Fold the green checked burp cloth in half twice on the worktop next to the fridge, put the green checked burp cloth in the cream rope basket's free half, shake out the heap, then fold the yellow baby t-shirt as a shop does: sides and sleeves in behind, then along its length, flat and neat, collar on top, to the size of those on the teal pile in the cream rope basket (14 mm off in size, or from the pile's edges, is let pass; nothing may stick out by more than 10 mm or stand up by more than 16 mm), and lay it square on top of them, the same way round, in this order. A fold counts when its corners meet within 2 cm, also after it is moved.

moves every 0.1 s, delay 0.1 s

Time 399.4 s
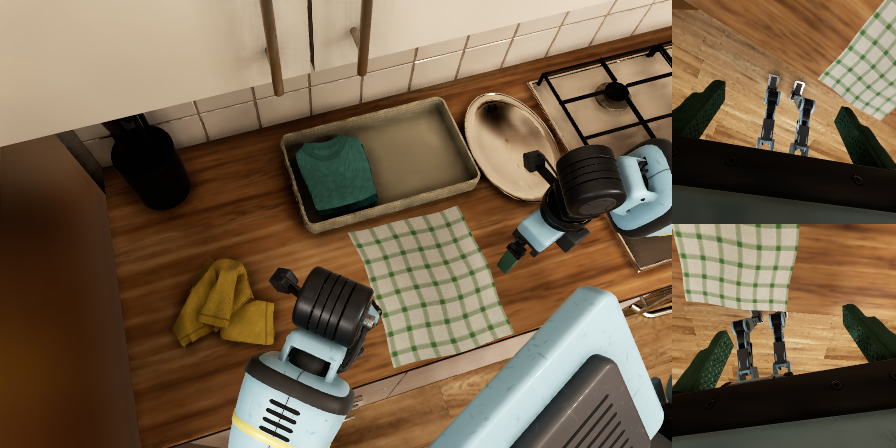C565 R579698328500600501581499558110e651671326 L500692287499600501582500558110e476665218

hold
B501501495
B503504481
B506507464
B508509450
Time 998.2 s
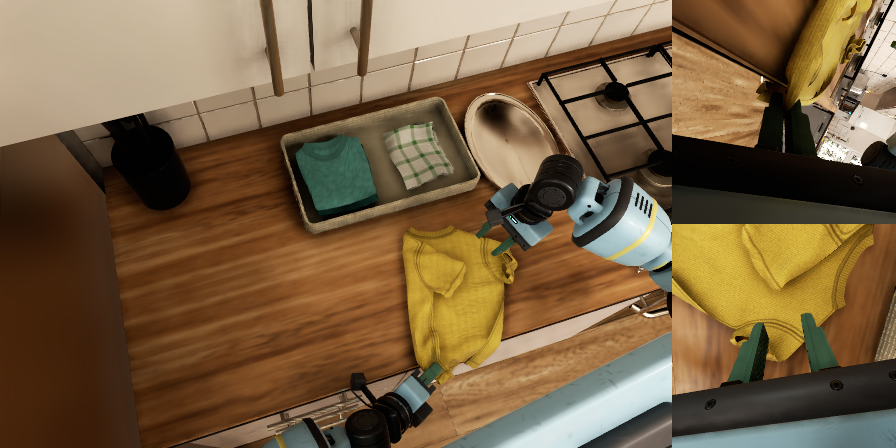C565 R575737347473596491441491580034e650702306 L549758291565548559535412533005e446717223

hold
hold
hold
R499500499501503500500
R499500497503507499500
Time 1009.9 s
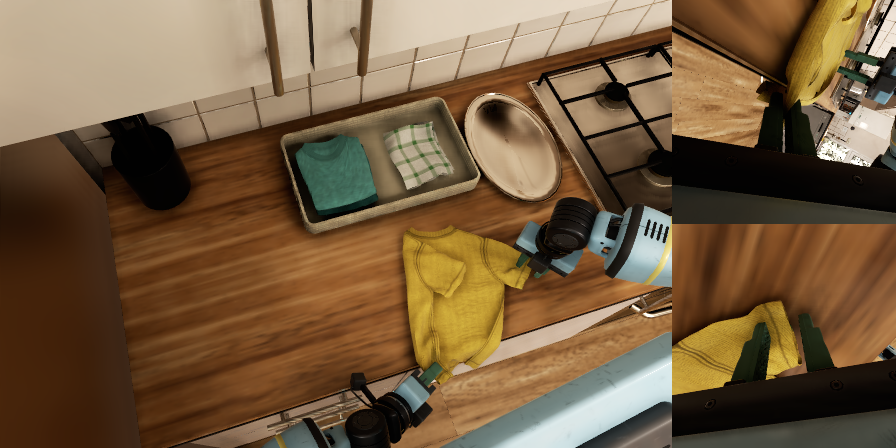C565 R601758342500600500582500443030e666692301 L549758291565548559535412533005e446717223

R500500500
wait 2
R500501500
hold
R500502500
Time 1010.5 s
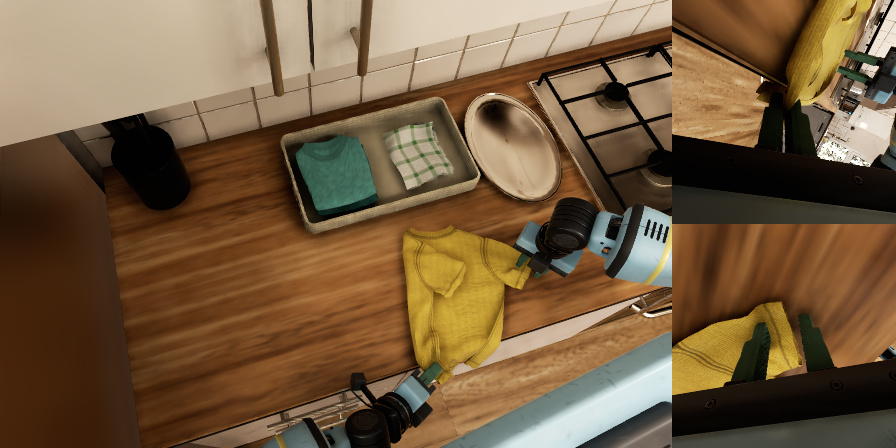C565 R601758342500600500582500443030e666692301 L549758291565548559535412533005e446717223

R500502500
R500502500
R500502500500500500495
R499502501
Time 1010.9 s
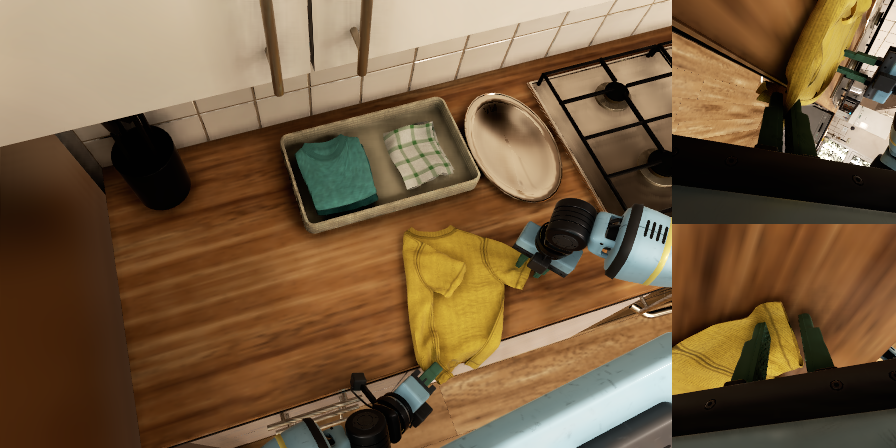C565 R600759342500600500582500443030e666692301 L549758291565548559535412533005e446717223

R498502501499500500492
R498502501
R498502501500500500495
R498502502
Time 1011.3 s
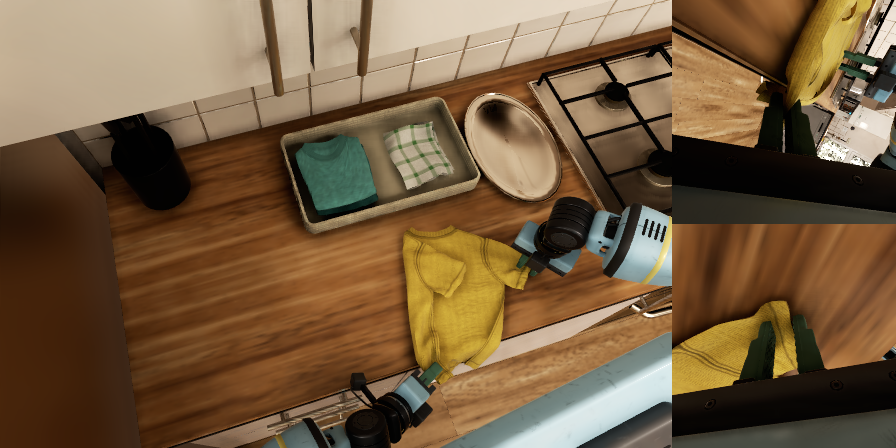C565 R600759342500600500582500443015e665692302 L549758291565548559535412533005e446717223

R498502502500500500495
hold
R498502501499500499497
R498502502
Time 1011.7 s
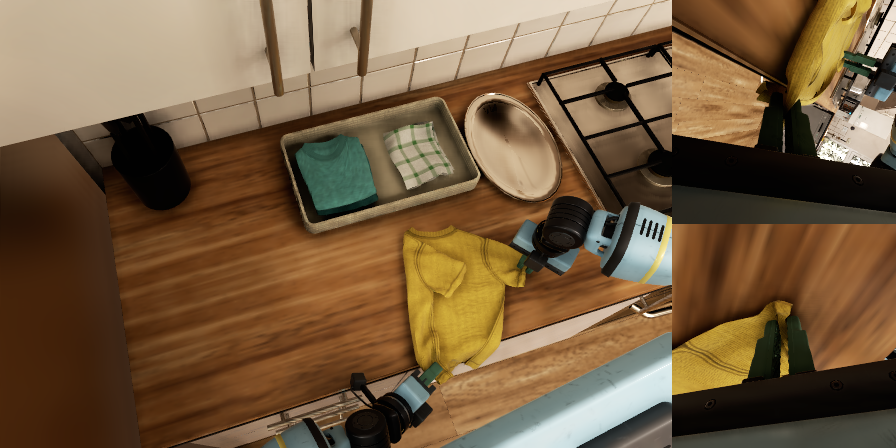C565 R599759343499600500582501443004e664692302 L549758291565548559535412533005e446717223

R498503502500500500497
R498503502
R498502501
hold
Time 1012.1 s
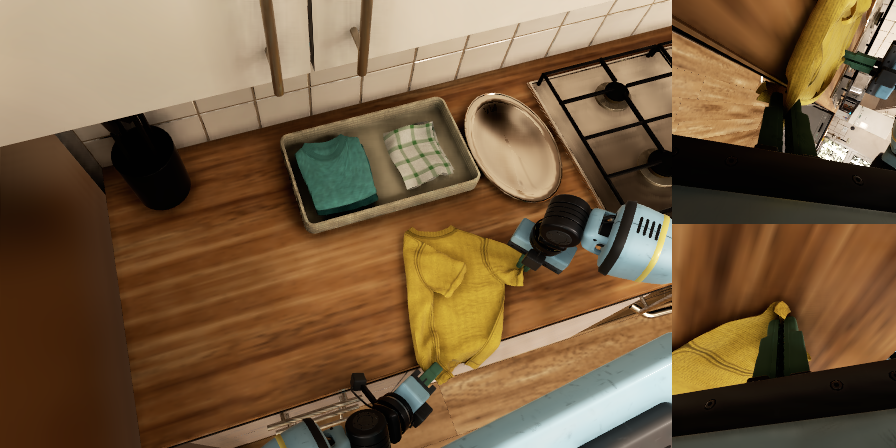C565 R598759343500600500582500443003e663693302 L549758291565548559535412533005e446717223

hold
R500502501
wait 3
R498497500501498501500
R495492499502496503500
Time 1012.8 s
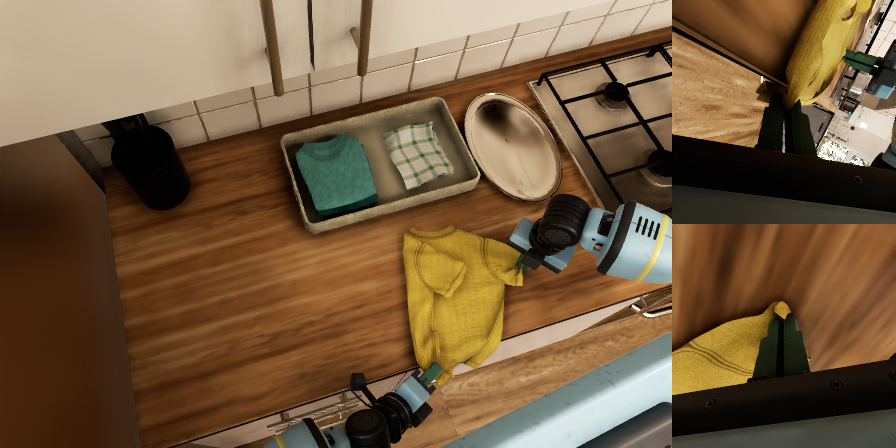C565 R598759344500600500583500444003e663693302 L549758291565548559535412533005e446717223

R491486499502494505500
R489481498503492506500
R488481497504491505500
R487481498503491504500
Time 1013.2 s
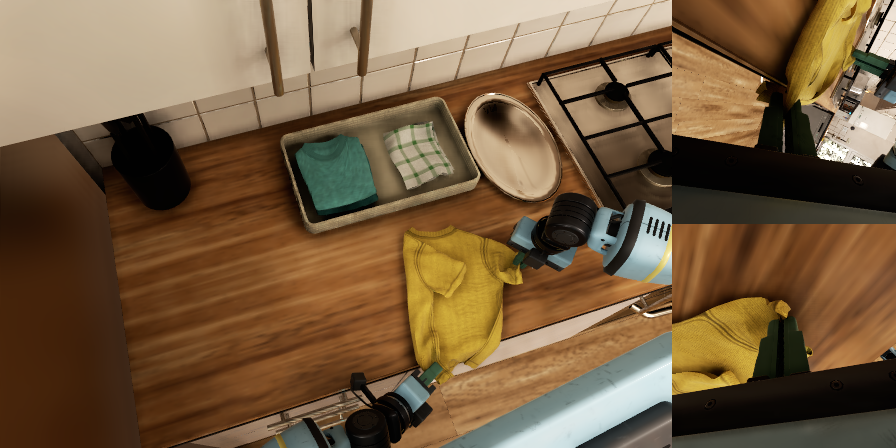C565 R594752343492600504588509453003e664691302 L549758291565548559535412533005e446717223

R487482498502491500500
R487482498501490496500
R486483498501489493500e477487501
R485484498501489493500e474486501
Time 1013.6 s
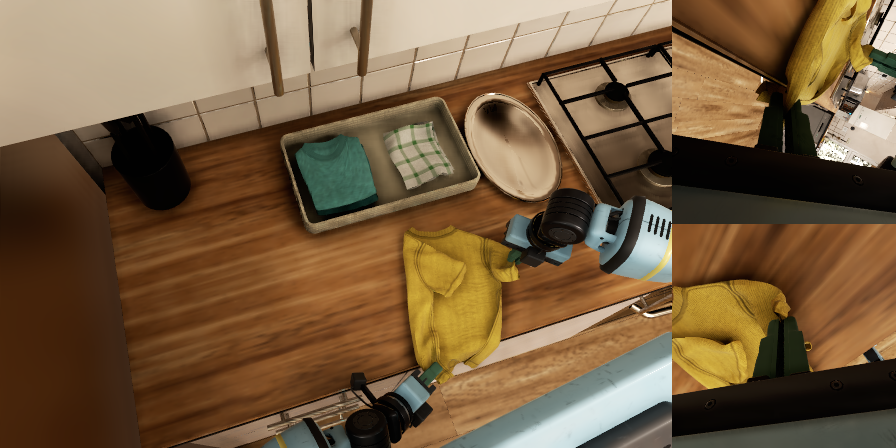C565 R588744342493600506594508466003e661688302 L549758291565548559535412533005e446717223

R484486498501489493500
R484489499501489493500
R484492499502488492500
R483493498503488492500
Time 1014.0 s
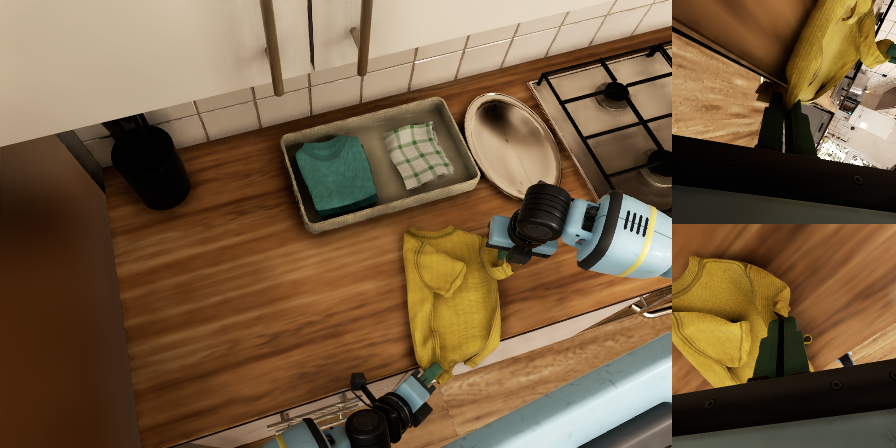C565 R581739341503600507598498483003e650684302 L549758291565548559535412533005e446717223

R482495498503488492500
R482496498503488492500
R482497498503489492500
R483498498503489492500
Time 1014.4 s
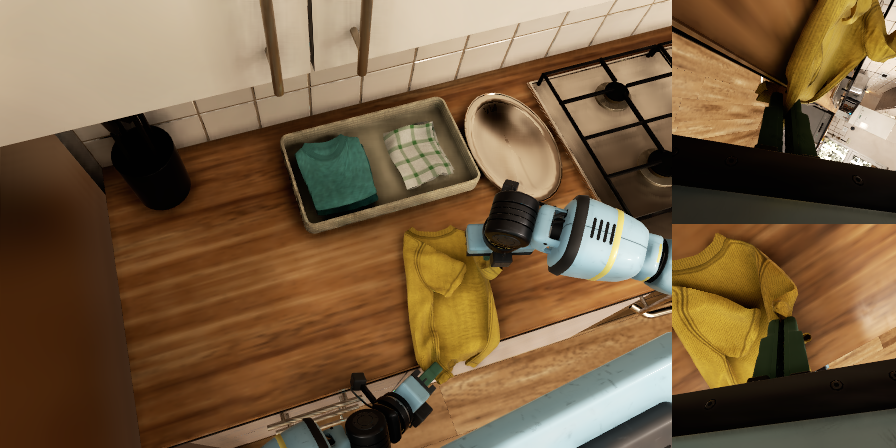C565 R573736340514598513599486501003e638682301 L549758291565548559535412533005e446717223

R483501498503488492500
R483503498504488492500
R483504498505489492500e475498494
R483505498504489492500e476498493
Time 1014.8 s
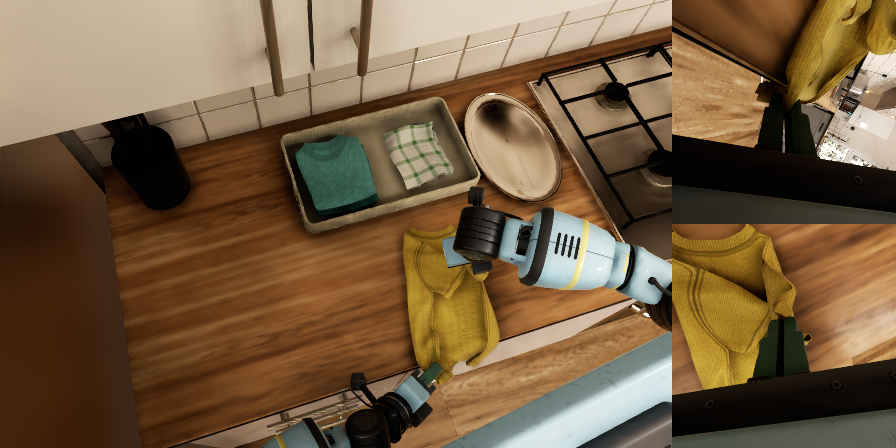C565 R566737339523595522595473516003e627681300 L549758291565548559535412533005e446717223

R483506498504488492500
R484507498505489492500
R485510499506489492500
R485511499506489493500
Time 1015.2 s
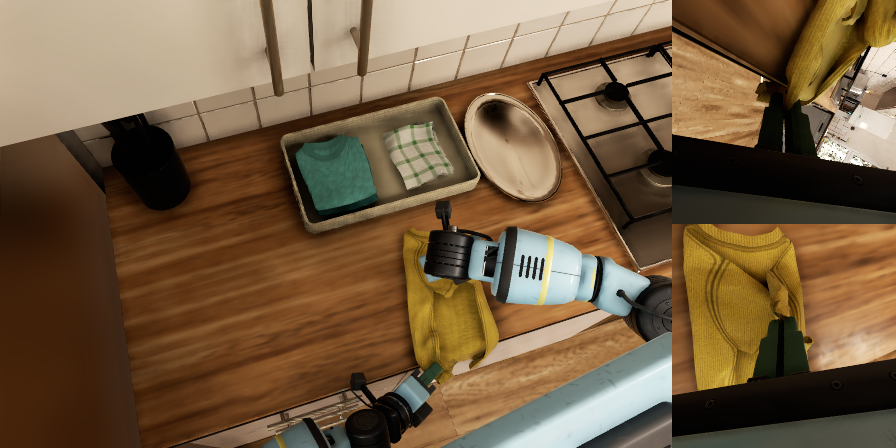C565 R558740338530590533587460529003e617682297 L549758291565548559535412533005e446717223

R485513498506489493500
R486515499506489493500
R489515499505490494500
R491513499504491496500
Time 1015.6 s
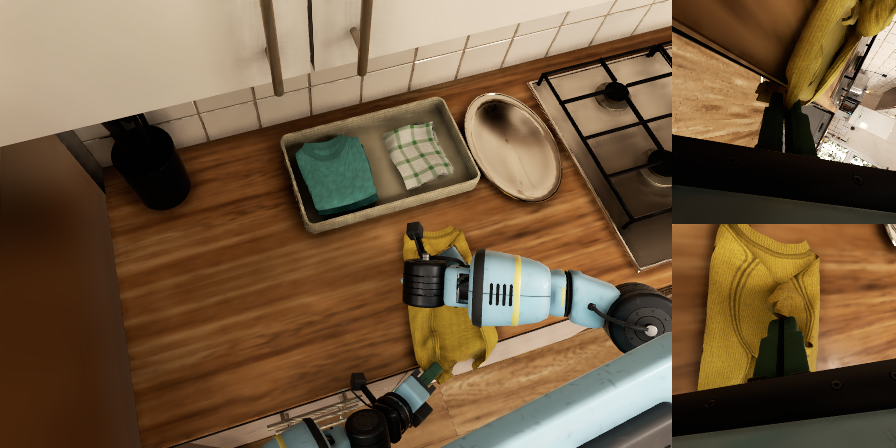C565 R552746338532583546576449539003e609684295 L549758291565548559535412533005e446717223

R494510500503493498500
R496507500502495499500
R498504500
hold
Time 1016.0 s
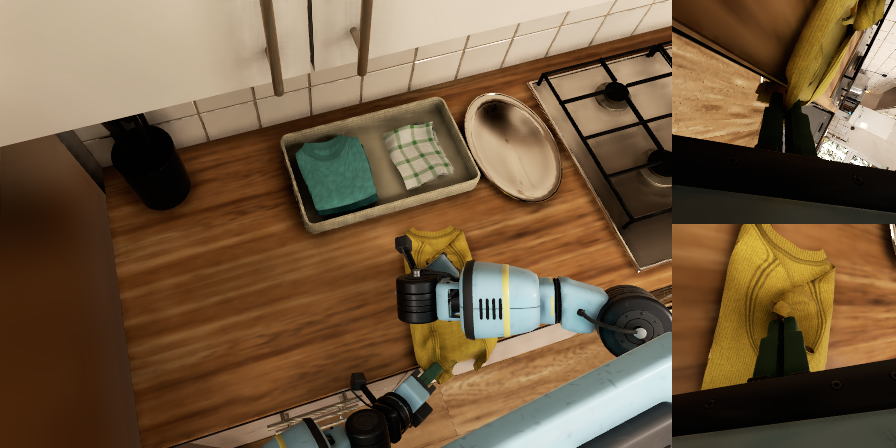C565 R550750337530580552571445543003e606686295 L549758291565548559535412533005e446717223

hold
R499501501501501500500
R497501502502502499500
R495502503503502499500
R494503503504503500500
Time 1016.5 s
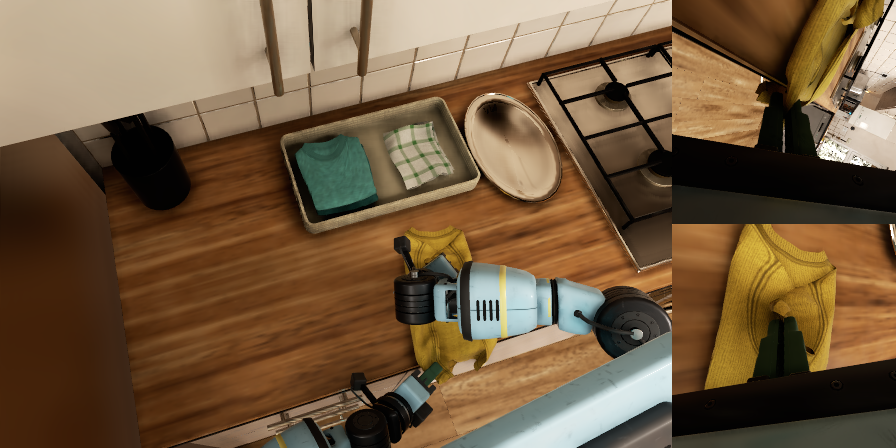C565 R549750338532579553571444541003e605687294 L549758291565548559535412533005e446717223

R495504504504503500500e487502494
R495504503504503499500e488504494
R495504502503503500500e491507497
R495505501503502500500e494509499
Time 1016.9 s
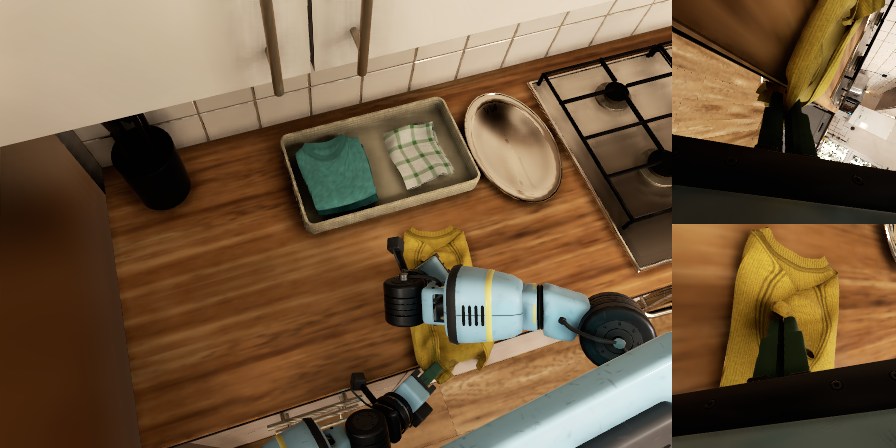C565 R547752340535575556573441535003e600689292 L549758291565548559535412533005e446717223

R497503502e496509501
R498503501501501499500e499509501
hold
hold
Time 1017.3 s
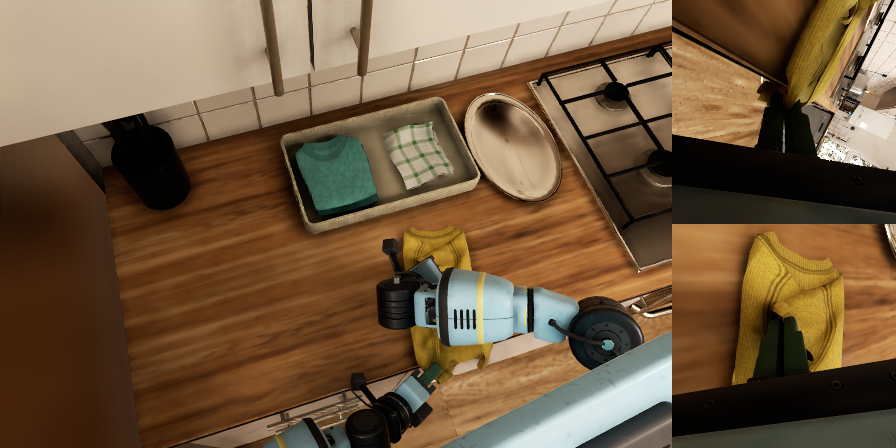C565 R545753340536574557574440531003e598693292 L549758291565548559535412533005e446717223

hold
hold
R496500501502500502500
R493500502502500504510
R497499502501500503507
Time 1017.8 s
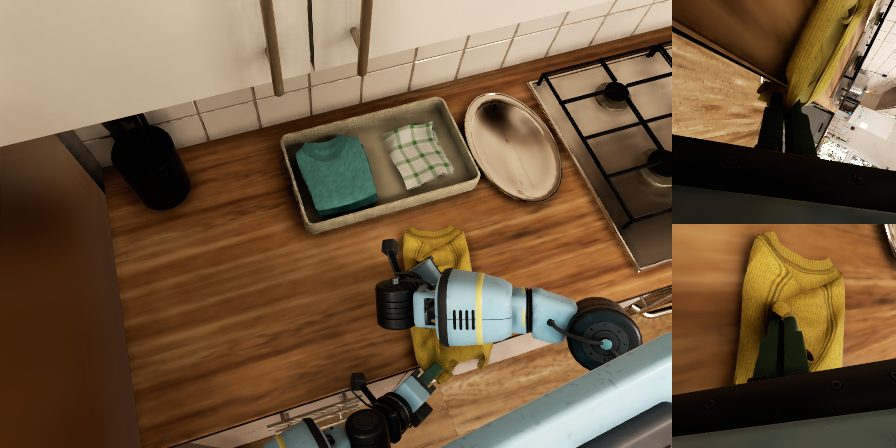C565 R545754340536573558574440530003e598693292 L549758291565548559535412533005e446717223

R502498502501500501503
R503498502
R502498501
R500499498
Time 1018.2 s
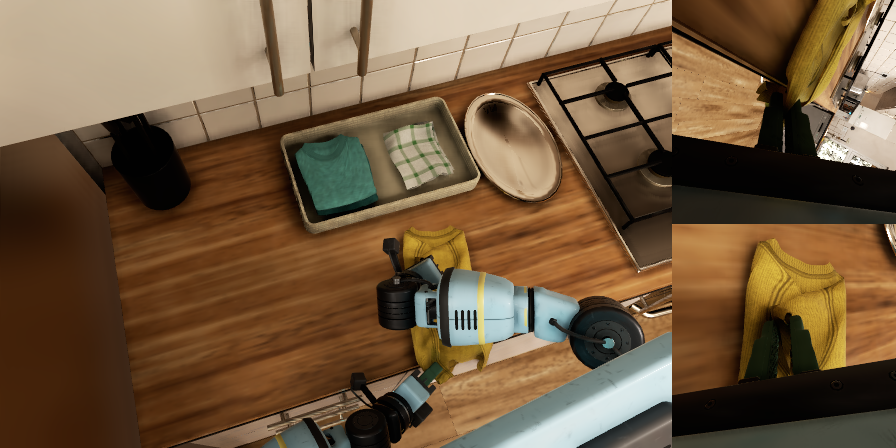C565 R544753341534574559576442530014e599693293 L549758291565548559535412533005e446717223

R497499495500500501500
R495498494500499503500
R494497494500498505500
R495495493500498507500
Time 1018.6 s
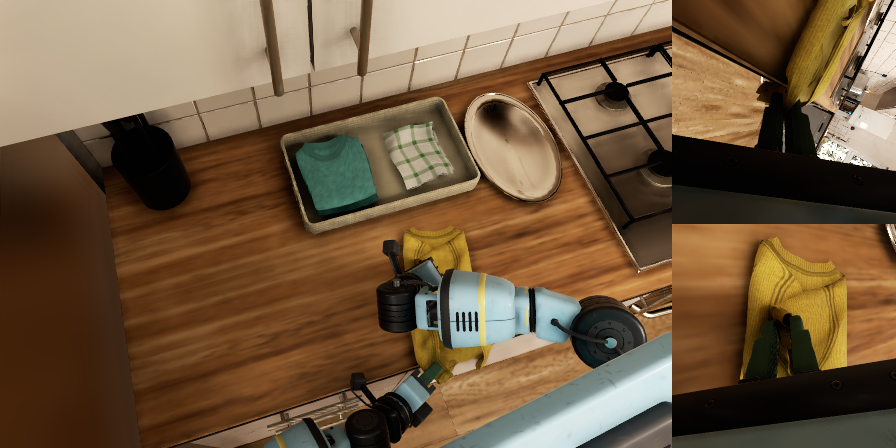C565 R543752339532574559577443530014e599692293 L549758291565548559535412533005e446717223

R495492493499497509500
R496488495495496509500
R497487497491495508500
R501489498490495506500
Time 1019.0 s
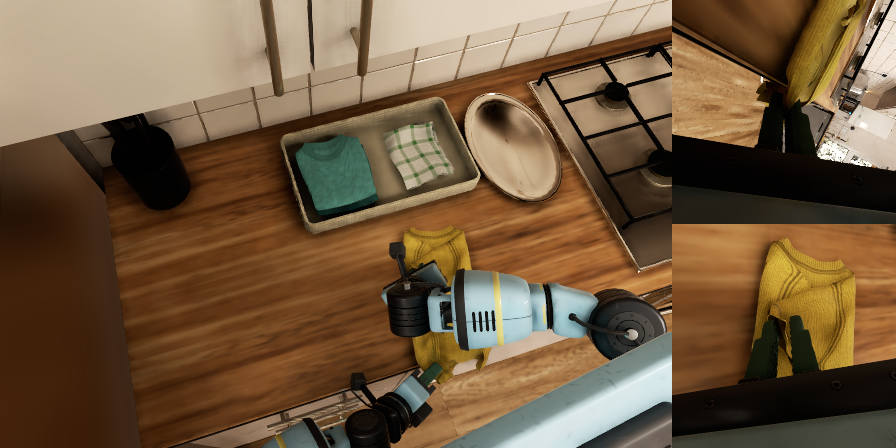C565 R541749337520579558582454535014e605688295 L549758291565548559535412533005e446717223

R505492497492496504500
R510492495491496504500
R513490493489495506500
R516491492489494507500e533495509
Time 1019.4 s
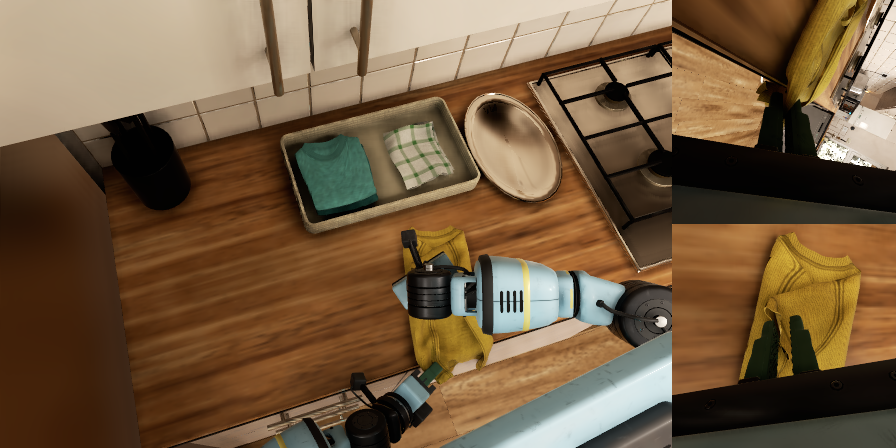C565 R543744335510588547582466547014e614686298 L549758291565548559535412533005e446717223

R518493491489495506503e533496507
R520495491489499504500e529497505
R522496491491503503504e526498504
R525496490492505503500
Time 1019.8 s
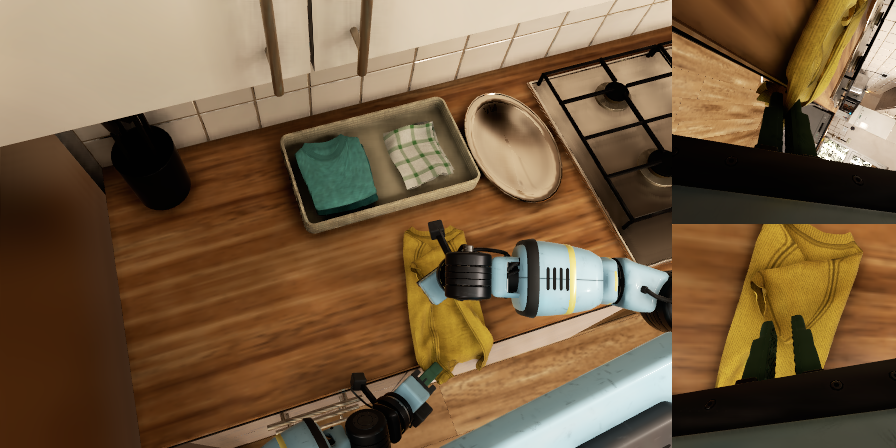C565 R551741331499595532581482556017e628684301 L549758291565548559535412533005e446717223

R527497489491506502503
R529497489491506502500
R530498488492505502500
R528499489493505502500
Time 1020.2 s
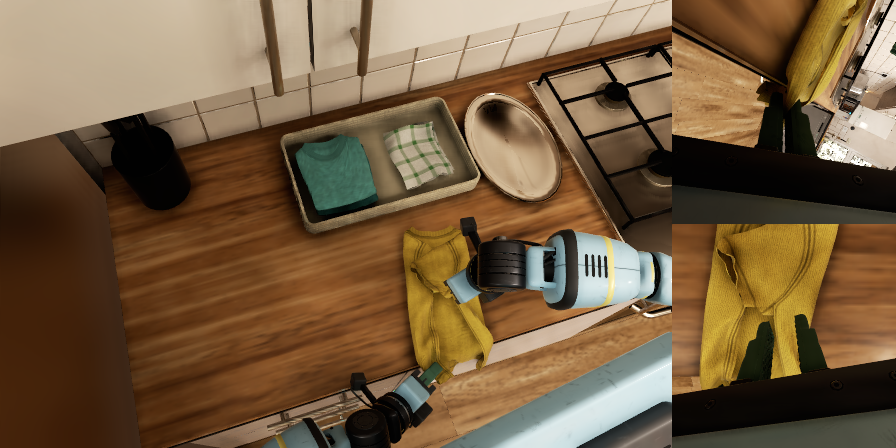C565 R563739327497598520586492551023e641684303 L549758291565548559535412533005e446717223

R525499490493504502503
R519500492495503501500
R514500494497502501500
R507500497498501500500
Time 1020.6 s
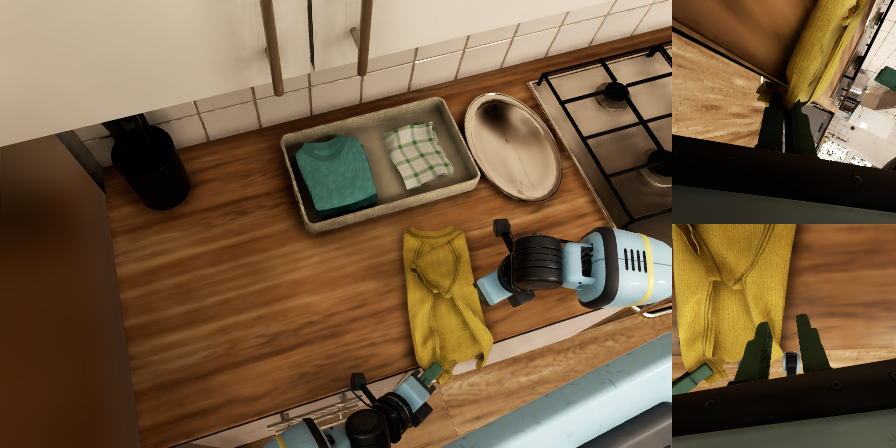C565 R574739322495599511589499546026e652686302 L549758291565548559535412533005e446717223

hold
hold
hold
hold
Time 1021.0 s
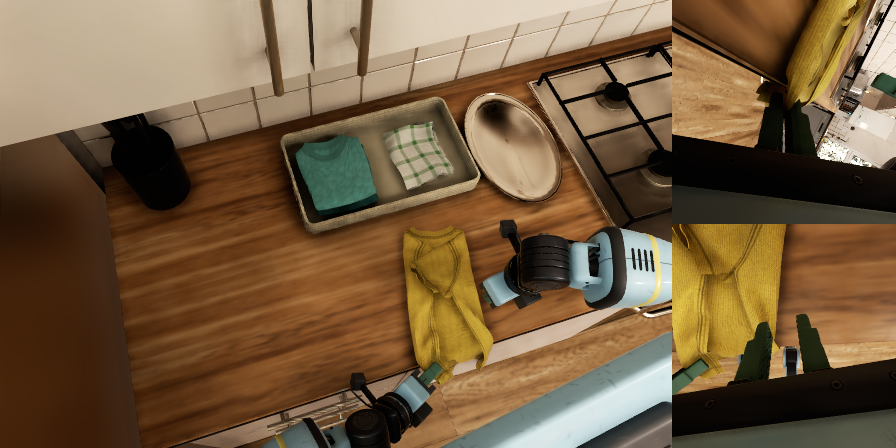C565 R575739322495599510589500545026e654686302 L549758291565548559535412533005e446717223

hold
R499500507501500501497
R496500515e496499500
R494502522502500501495
R493502526504500501492
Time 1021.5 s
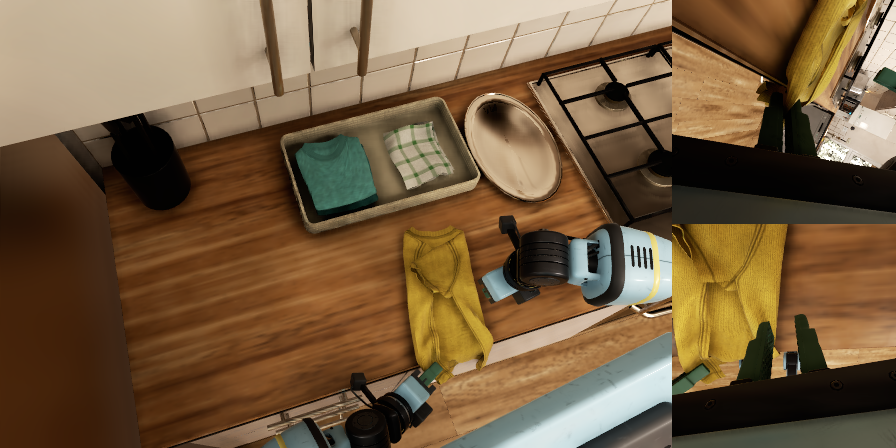C565 R575739325494599510589500545023e653686302 L549758291565548559535412533005e446717223

R492503528504500502494
R493504527503500502494
R493505526503500502500
R493506525504500502497
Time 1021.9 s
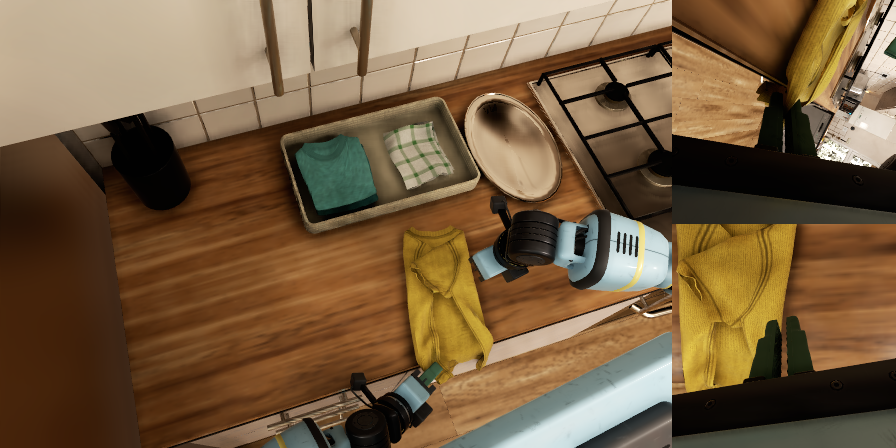C565 R571740337492599515589500545008e649689304 L549758291565548559535412533005e446717223

R493507524504500502500e490503502
R493507523504500501500
R493509524503500501500
R493513524
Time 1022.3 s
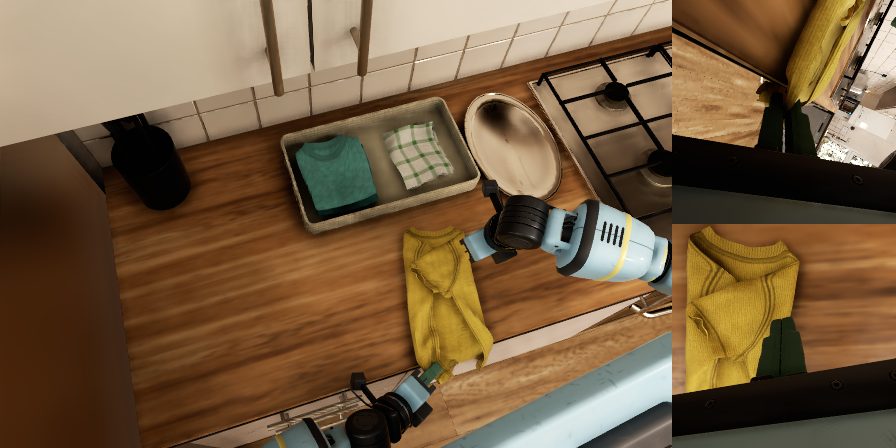C565 R568743347490597520589500545000e645691305 L549758291565548559535412533005e446717223

R494515522
R495518518
R497518511
R498518504
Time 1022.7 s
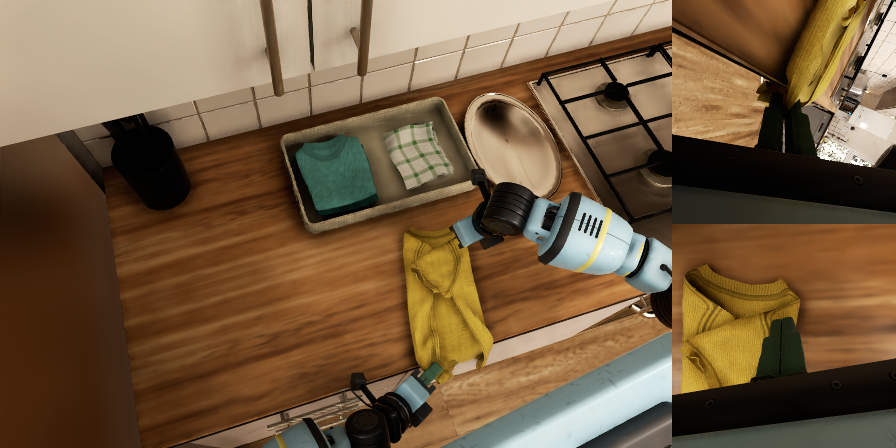C565 R565750357489597521589500545000e638696306 L549758291565548559535412533005e446717223

R500515501
R500511500
hold
R500502499
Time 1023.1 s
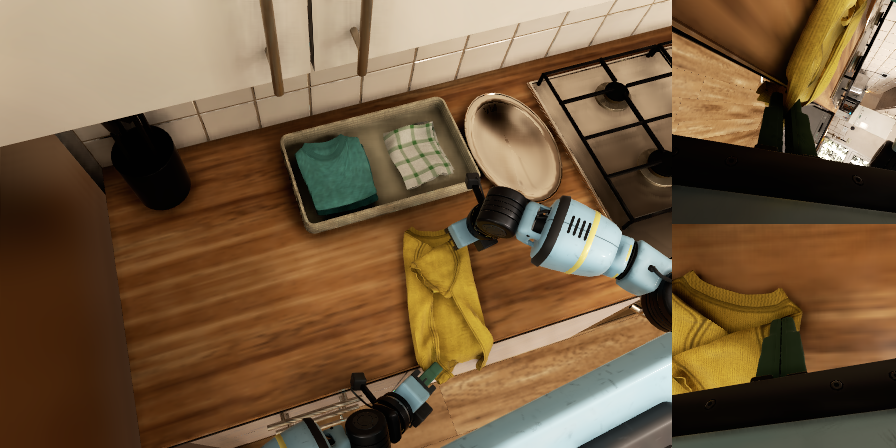C565 R565756358489597521589500545000e637700306 L549758291565548559535412533005e446717223

hold
hold
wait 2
R500501500
hold
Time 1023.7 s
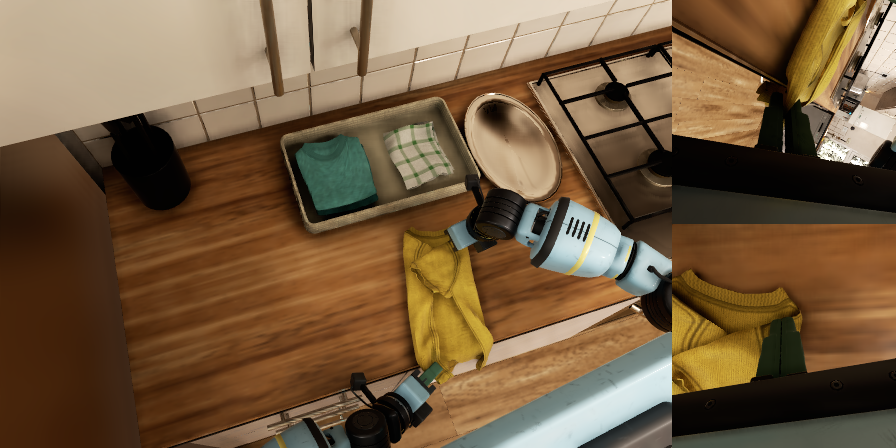C565 R565757358489597521589500545000e637700307 L549758291565548559535412533005e446717223

R500502500
hold
R500502500
R498501501500499500500
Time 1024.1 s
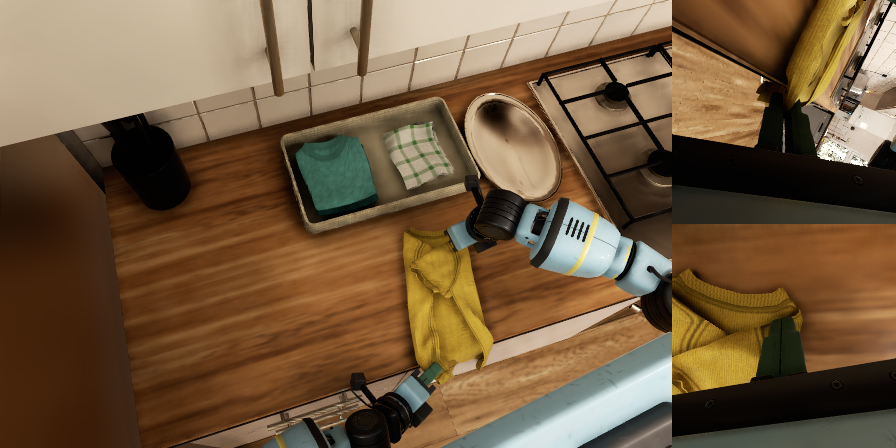C565 R565757358489597521589500545000e637701307 L549758291565548559535412533005e446717223

R496501501500498500500
R493501501501497500500
R491501502501497500500
R491501502500497500500
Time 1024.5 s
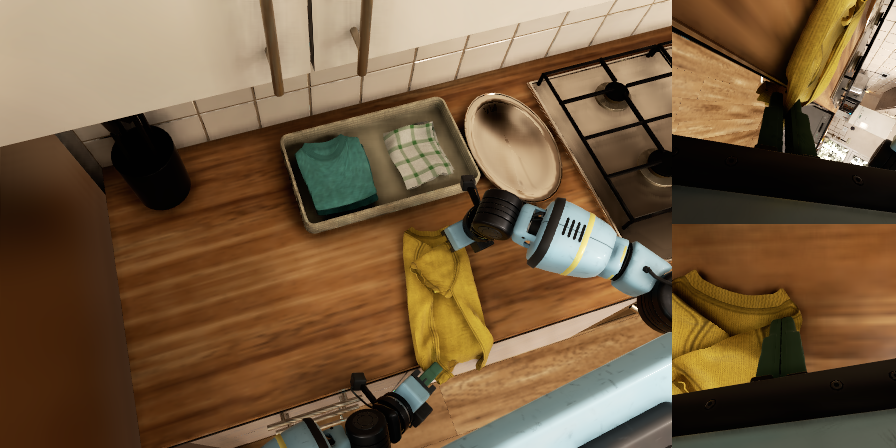C565 R563758358488597522588500548000e636701307 L549758291565548559535412533005e446717223

R491501502500496500500
R491501502500496500500
R491501501500496500500
R491501501500496500500
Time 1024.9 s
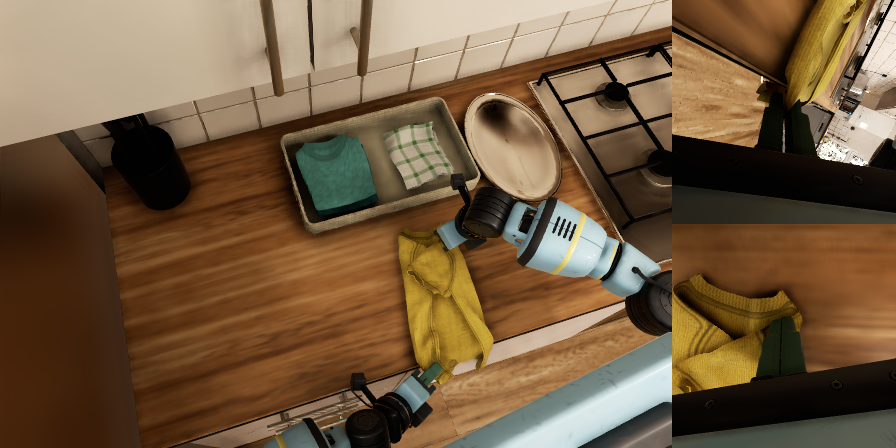C565 R559758359487597521585500553000e632702306 L549758291565548559535412533005e446717223

R491501501500496501500
R491501501500497501500
R491501501500497500500
R490501501500496500500
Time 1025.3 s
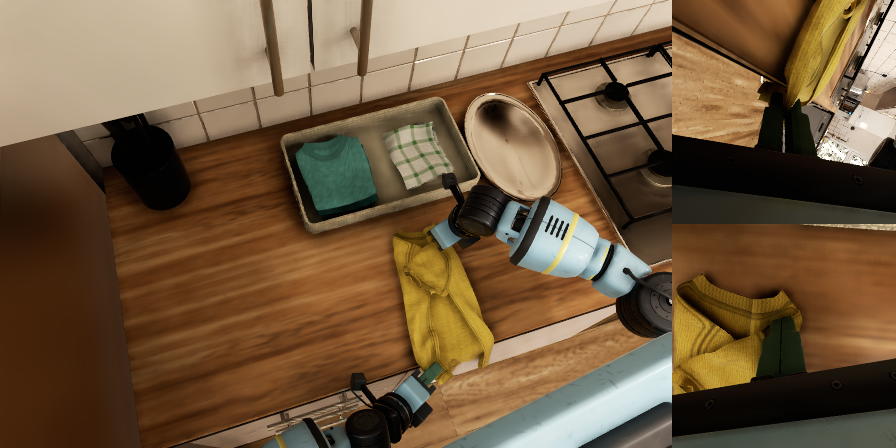C565 R555758359486597520582500557000e628703306 L550758291565548559535412533005e446717223

R491501501500496500500
R492501501500497500500
R493501500500497500500
R494501501
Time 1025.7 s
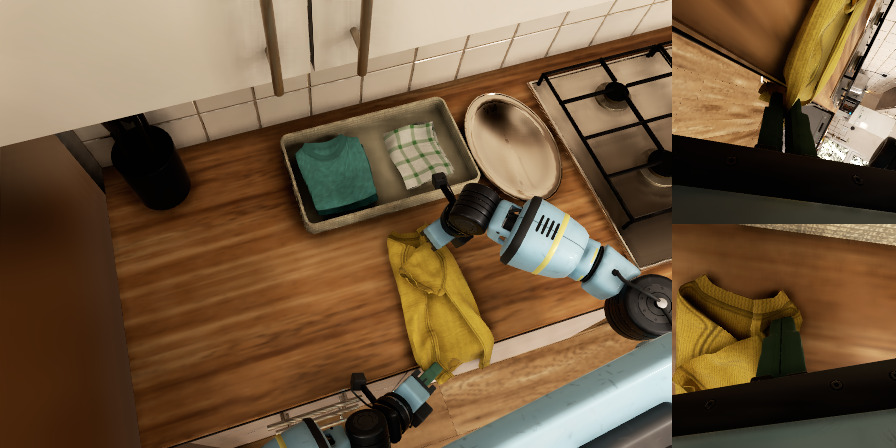C565 R551758360485597519579500562000e624704305 L549758291565548559535412533005e446717223

R496501500501499500500
R498501500501499500500
hold
hold
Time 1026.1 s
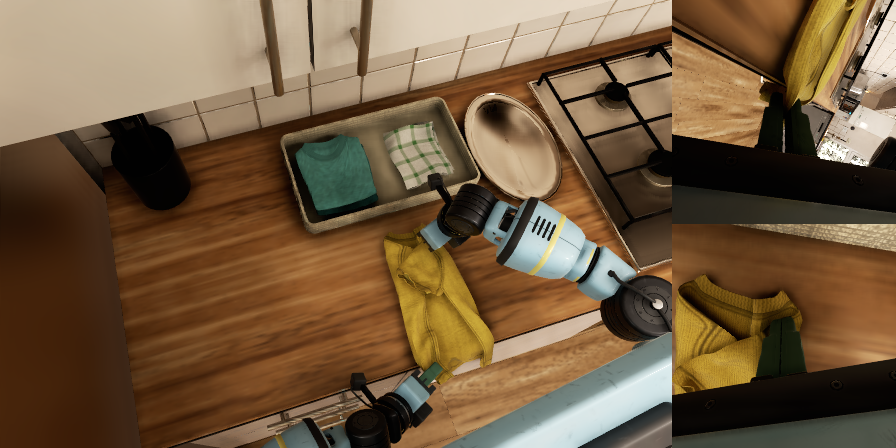C565 R550758359485597519577500563000e622704305 L549758291565548559535412533005e446717223

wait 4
R501502501
R502501501
R504501502
R505502502
R505501502
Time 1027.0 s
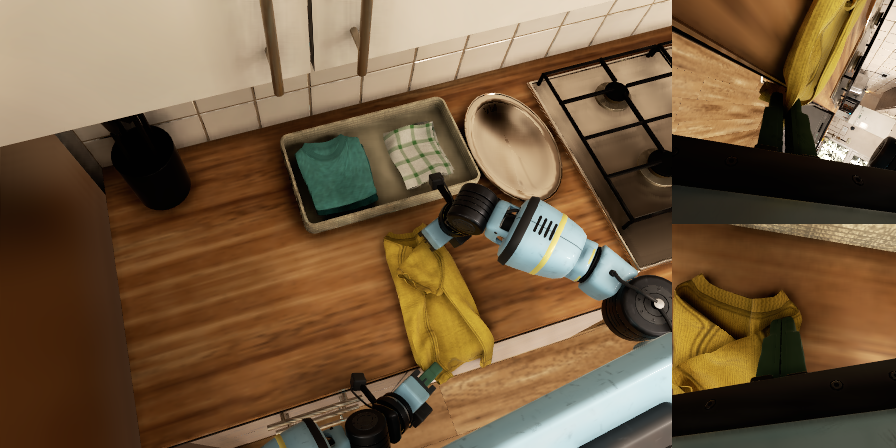C565 R551758360485597519577500563000e623704305 L549758291565548559535412533005e446717223

R504501501
R503502501
R503501501
hold
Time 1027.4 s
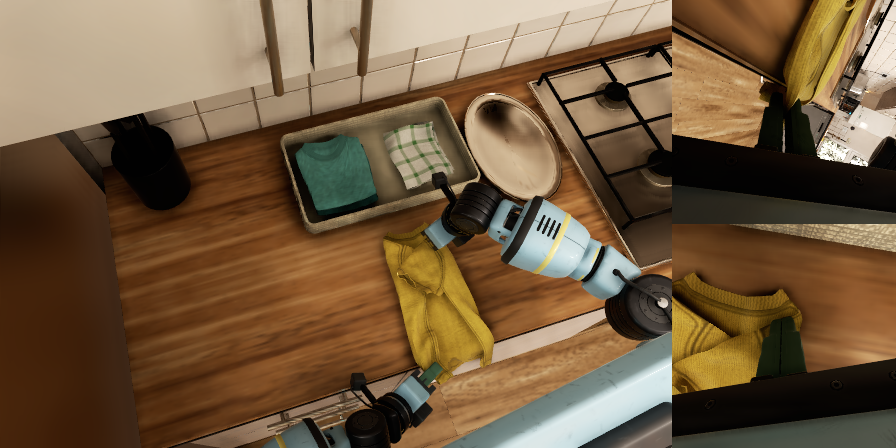C565 R552758360484597519577500563000e624704305 L549758291565548559535412533005e446717223

hold
hold
hold
R501493501
R501484501
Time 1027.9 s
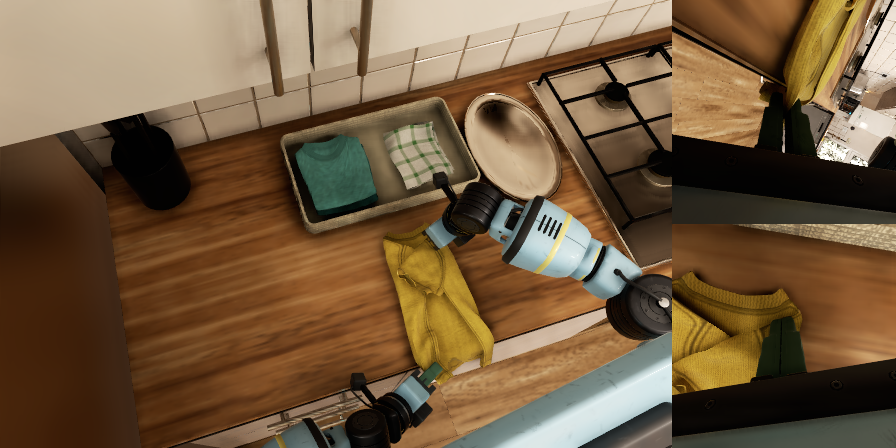C565 R553757360485597519577500563000e625704305 L549758291565548559535412533005e446717223

R502479498499502499500
R505479495497504499500
R512481489496506498500
R520483482496507497500
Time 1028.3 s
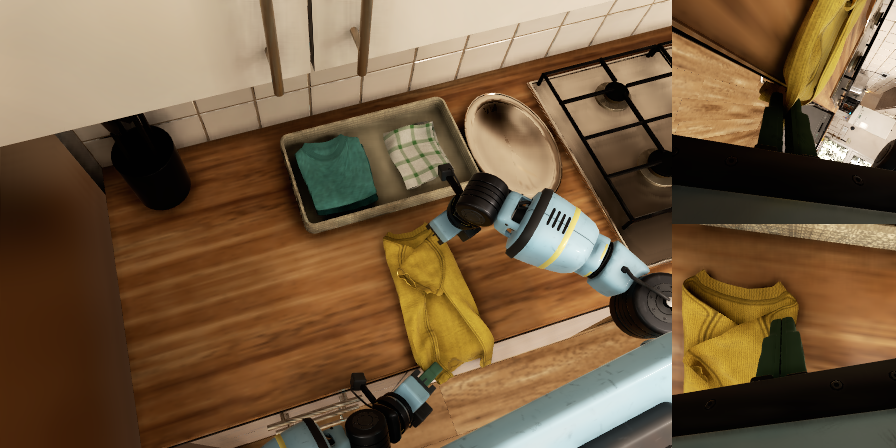C565 R554750359486597518579500561000e624701305 L549758291565548559535412533005e446717223

R524485476496507498500
R526488472496507498500e533487501
R526491469496507497500e532487499
R522494467495507497500e528491498
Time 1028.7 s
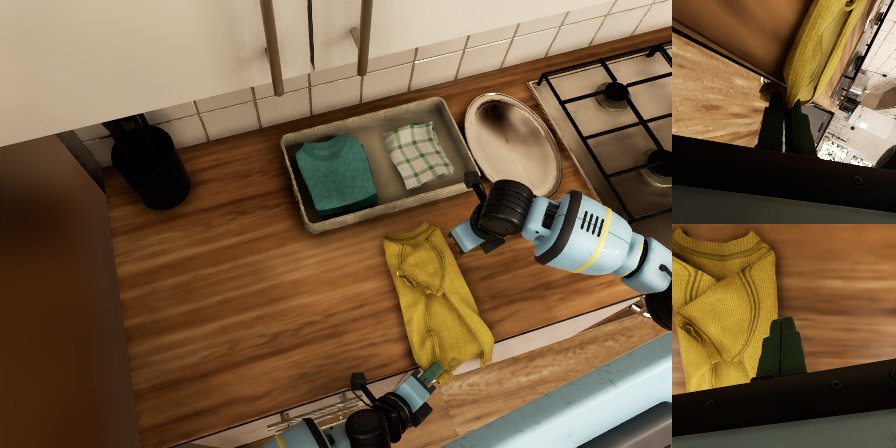C565 R565743348492599513586500551000e637695306 L549758291565548559535412533005e446717223

R517497467495507498500e522492498
R512499468496506498500e517495498
R509501467496506498500e514496498
R508502465496506498500
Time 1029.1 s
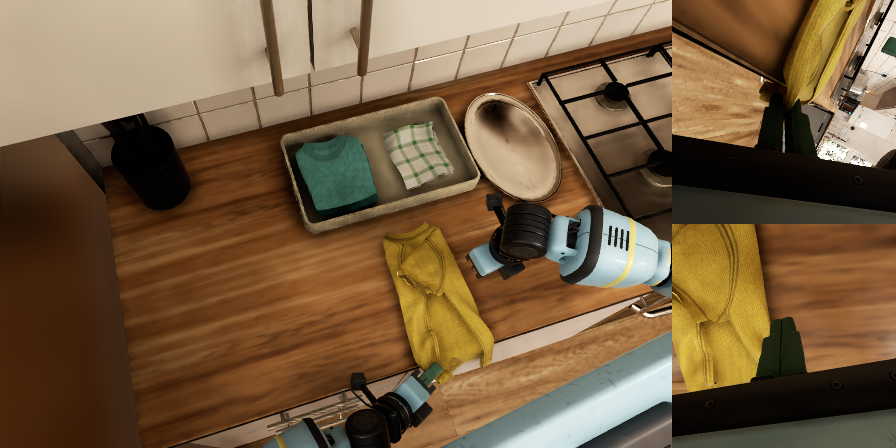C565 R572742334496600508591500542000e647692305 L549758291565548559535412533005e446717223

R507502464496506498500
R507504464496506499500
R505504468496506499500
R503505471496506498500
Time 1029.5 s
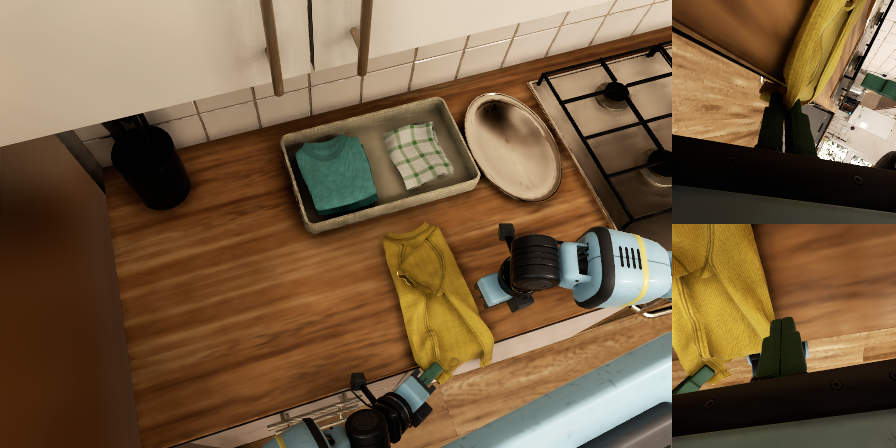C565 R576743318499600503594500533000e652691304 L549758291565548559535412533005e446717223

R500509476497504499500
R498513482e500501500
R498514489
R497511493
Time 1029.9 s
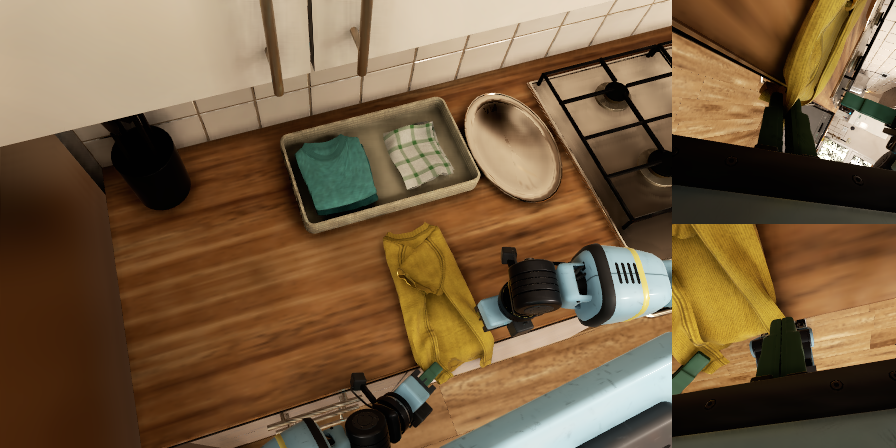C565 R576747309500600500596500529000e653691304 L549758291565548559535412533005e446717223

R498506496
hold
hold
hold
R498501499499498502508
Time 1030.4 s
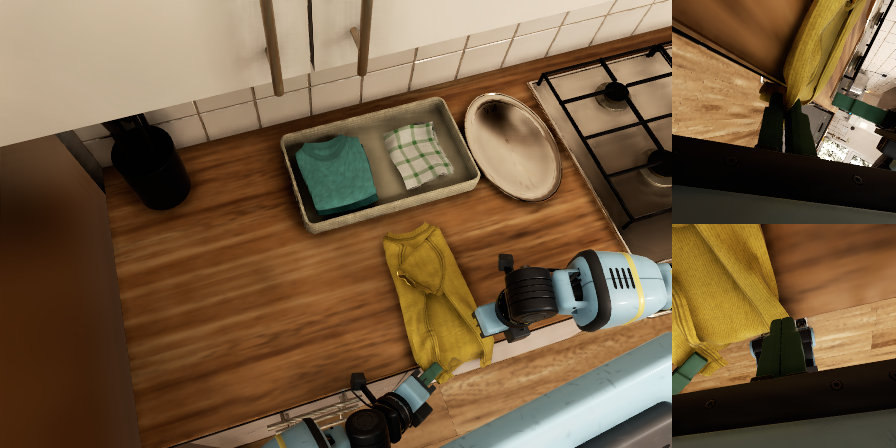C565 R575750307500600500596500529000e653692304 L549758291565548559535412533005e446717223

R497502497498496504518
R496503496497494507500
R494503495497493509510
R494504496497493508500
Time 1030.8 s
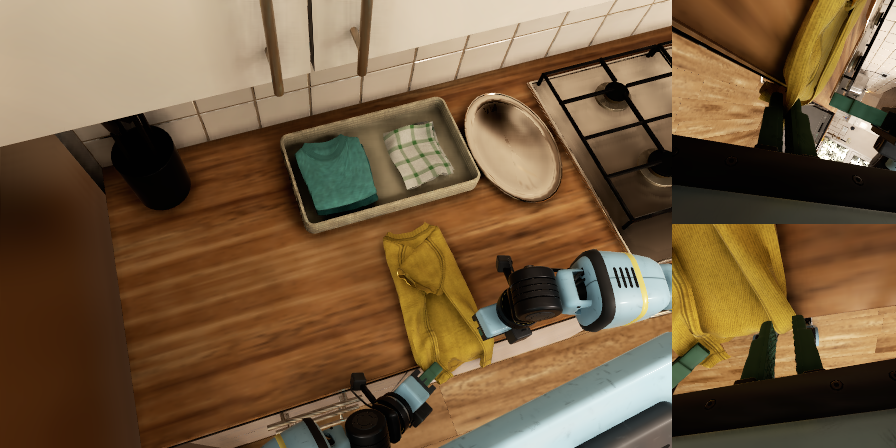C565 R573751306492600496593509535025e655694305 L549758291565548559535412533005e446717223

R495505497498495507500
R497507498499497504500
R498508498
R498508498
